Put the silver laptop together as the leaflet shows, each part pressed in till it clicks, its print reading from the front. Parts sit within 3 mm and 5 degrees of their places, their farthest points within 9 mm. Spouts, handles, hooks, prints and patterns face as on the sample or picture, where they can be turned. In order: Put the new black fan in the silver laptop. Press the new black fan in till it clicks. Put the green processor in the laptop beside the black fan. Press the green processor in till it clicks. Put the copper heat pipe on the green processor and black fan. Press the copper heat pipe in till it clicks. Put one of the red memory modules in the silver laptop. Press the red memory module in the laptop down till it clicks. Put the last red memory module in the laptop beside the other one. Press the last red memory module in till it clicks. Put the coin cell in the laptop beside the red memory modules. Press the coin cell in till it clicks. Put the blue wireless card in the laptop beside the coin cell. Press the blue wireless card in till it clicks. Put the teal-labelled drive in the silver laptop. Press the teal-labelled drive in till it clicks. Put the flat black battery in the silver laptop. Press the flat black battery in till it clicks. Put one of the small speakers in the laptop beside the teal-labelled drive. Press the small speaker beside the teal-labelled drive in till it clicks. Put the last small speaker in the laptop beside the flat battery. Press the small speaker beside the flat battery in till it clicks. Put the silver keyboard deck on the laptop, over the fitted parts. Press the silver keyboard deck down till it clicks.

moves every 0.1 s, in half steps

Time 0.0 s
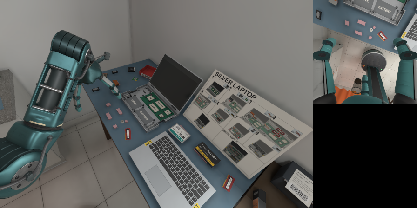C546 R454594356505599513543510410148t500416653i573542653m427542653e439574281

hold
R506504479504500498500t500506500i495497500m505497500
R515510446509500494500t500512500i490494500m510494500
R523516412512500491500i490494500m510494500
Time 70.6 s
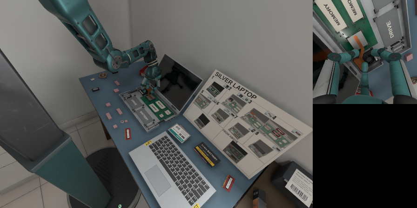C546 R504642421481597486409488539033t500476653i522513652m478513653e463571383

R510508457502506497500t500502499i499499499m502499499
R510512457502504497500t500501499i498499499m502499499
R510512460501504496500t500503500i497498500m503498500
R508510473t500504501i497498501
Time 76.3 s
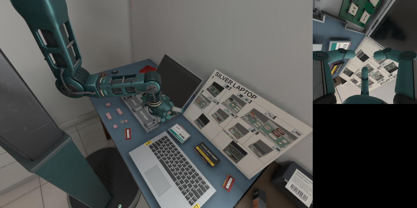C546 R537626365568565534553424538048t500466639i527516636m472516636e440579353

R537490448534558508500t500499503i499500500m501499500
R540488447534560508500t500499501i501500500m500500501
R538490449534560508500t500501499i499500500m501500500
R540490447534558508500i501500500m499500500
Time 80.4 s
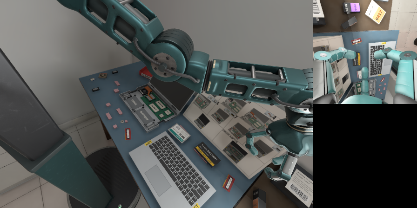C546 R588594293491598481401490494048t500468637i528516636m472516636e514535326

hold
hold
hold
R500506500
R500514500e501512498
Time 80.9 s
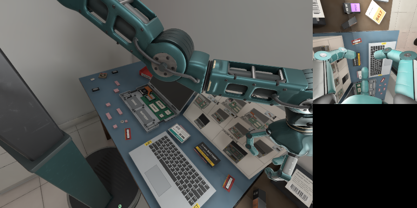C546 R589594293491598481401490494048t500468637i528516636m472516636e514535326

R500526500e501526498
R500536500e501538498
R500544500e501540498
R500552500e501540498
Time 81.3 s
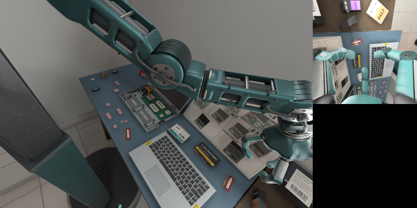C546 R589602293491598481401490494048t500468637i528516636m472516636e514542326

R500548500e501538498
R500538500e501538498
R500536500e500540500
R499536502e500540500
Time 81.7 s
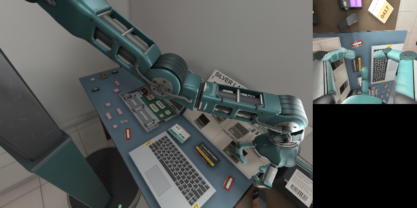C546 R589611293491598481401490494048t500468637i528516636m472516636e514550326

R499538502e500538500
R500536500e501536498
R500538500e501538498
R500536500e501538498
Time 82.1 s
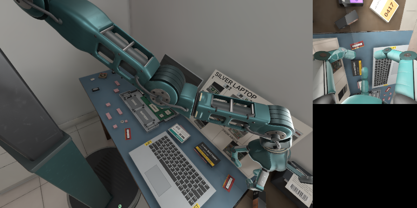C546 R589619293491598481401490494048t500468637i528516636m472516636e514558326

R500538500e501538498
R500538500e501540498
R500540500e500542500
R500542500e500542500
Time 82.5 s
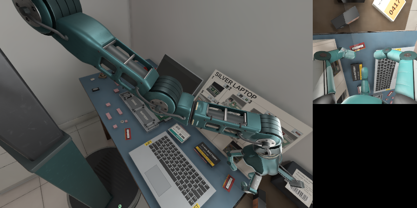C546 R589627293491598481401490494048t500468637i528516636m472516636e514566326

R499540502e500542500
R500538500e500540500
R500538500e501540498
R498540499e501540498
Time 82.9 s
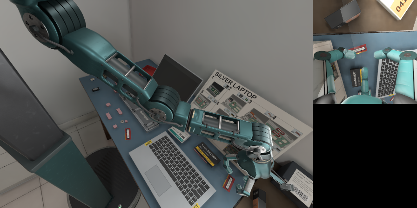C546 R589635293491598481401490494048t500468637i528516636m472516636e514574326

R500538500e500540500
R500538500e500540500
R500536500e500540500
R499532502e500540500
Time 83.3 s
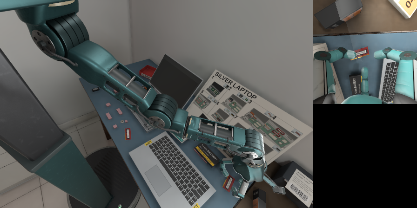C546 R589643293491598481401490494048t500468637i528516636m472516636e514583326

R499522502e500534500
Re501518498
hold
hold
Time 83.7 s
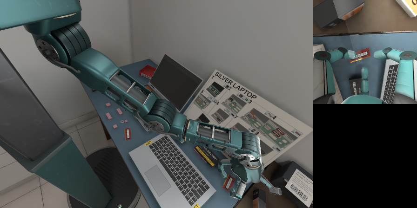C546 R589646293491598481401490494048t500468637i528516636m472516636e514587326

hold
hold
R500514493
R501524488502502501500
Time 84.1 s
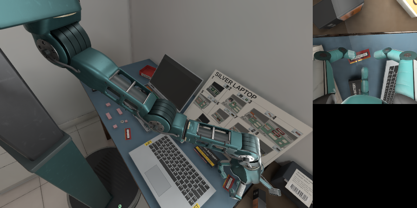C546 R589648293491598481401490494048t500468637i528516636m472516636e514587326

R502526491
R502524497500500500500
R500520500
R499512502
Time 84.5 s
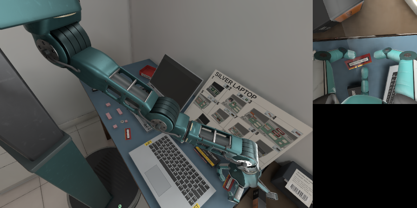C546 R589652292490598482401489494048t500468637i528516636m472516636e516583325

R500506500
hold
R500502500
hold
Rt500501500i498499500m502499500
R500502503t500507500i493496500m507496500
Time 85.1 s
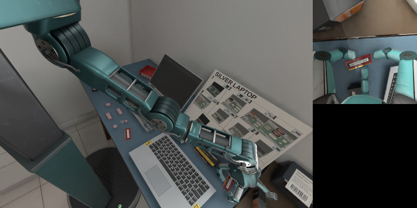C546 R589653292491598482401490494047t500468636i528516636m472516636e516583325

R501502506t500511500i490494500m510494500
R501502506i490494500m510494500
R500502503t500510500i490494500m510494500
Rt500500498i500500499m503498497
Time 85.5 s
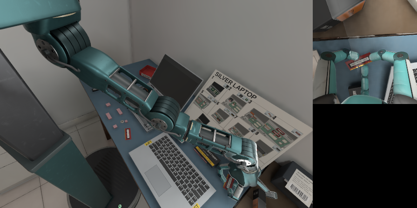C546 R589652292491598481401490494030t500475638i517510636m478513638e516583325

Rt500502496i500500498m506497495
Ri501500497m507496494
Rm506497496
R500500500
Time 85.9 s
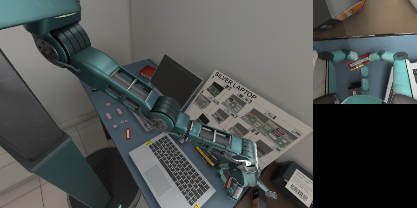C546 R589653292491598482401489494030t500474636i517510634m478512637e516583325

R500492500e500492500
R500476500e500476500
R500462500e500462500
R500462500e500462500
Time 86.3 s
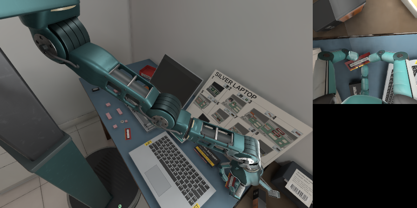C546 R589648292491598482401489494030t500474636i516509633m479512636e516578325

R500476500e499474502
R500492500
hold
hold
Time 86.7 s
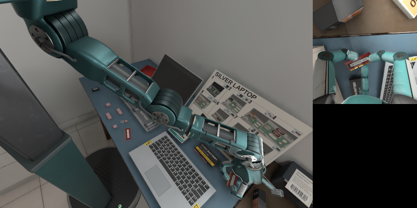C546 R589646293491598482401489494030t500474636i516509633m479512636e516575325

R500498500
hold
R498500509500496497500
R493500522497490490500
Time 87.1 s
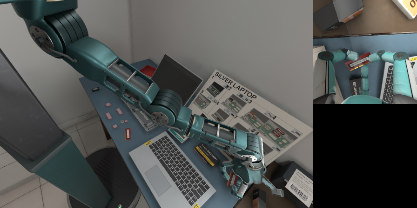C546 R589645293492598481401490493030t500474636i516509633m479512636e516577326

R488500536497486488500
R478496546496482482500
R472492554495480476500
R463494562494476475500
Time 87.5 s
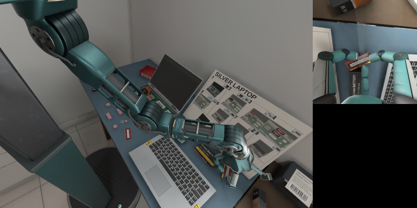C546 R586645302507597478402503481030t500474636i516509633m479512636e503597333

R454490575492472471500
R442490587491468468500
R432490597491464468500
R428490599492464471500
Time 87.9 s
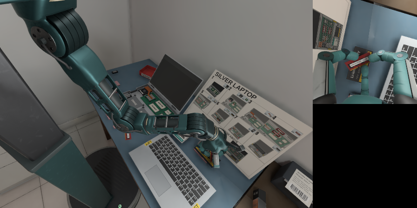C546 R575642319533591476411521459030t500474636i516509633m479512636e481615343

R427490600492464477500
R427490600492464484500
R429492602493464490500
R429494602494464495500m505496497
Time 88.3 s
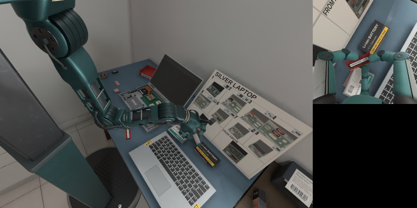C546 R561640340550585482428529437030t500474636i516509633m479512636e459622350

R430496603496464502500m505496497
R430496603495464506500m505496497
R432500604494466511500m505496497
R435502604494466515500m505496497
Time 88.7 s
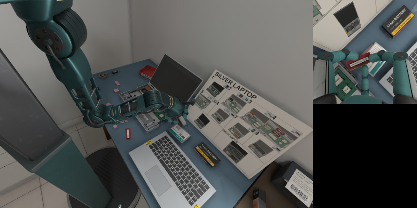C546 R546639362551586491445524420030t500474636i516509633m479512636e448624353

R436504605494466518500m504496497
R439508604496466519500m504496497
R443512600497468518500m504496497
R448514593497470518500m504495497
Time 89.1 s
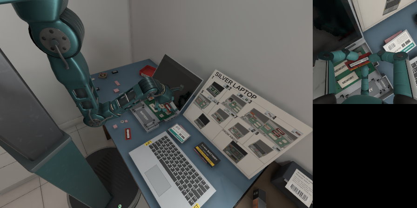C546 R533640384542591498464515408030t500474636i516509633m479512636e447624354

R454516581496474515500m504495497
R465518564499480512500m504495497
R480520537500488507500m504495497
R492520514m504495497
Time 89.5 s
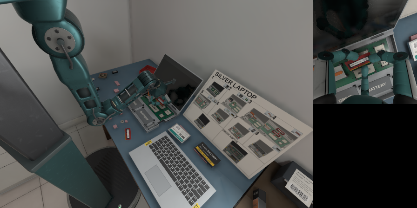C546 R525644397534594502476510403030t500474636i516509633m479512636e449624355

R499516502m504495497
R501510498m504495497
R501504498m504495497
Rm504495497
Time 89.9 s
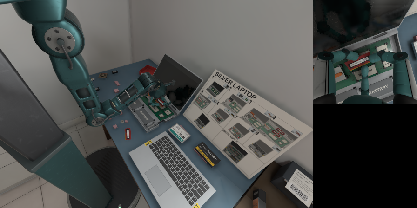C546 R525646397534594502477510403030t500474636i516509633m479512636e448624354

Rm504495497
R500500500m504495497
Rm504495497
R501502498500504500500m504495497
R502502497500506500500m504495497
R500504497500506500500m504495497
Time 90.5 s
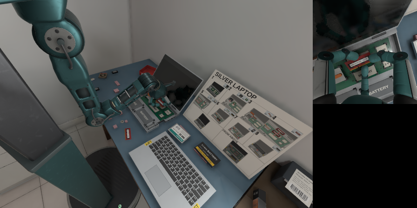C546 R525647397534594501474510404030t500474636i516509633m479512636e448624354

R498506499m504495497
Rm504495497
R500504500m504495497
Rm504495497
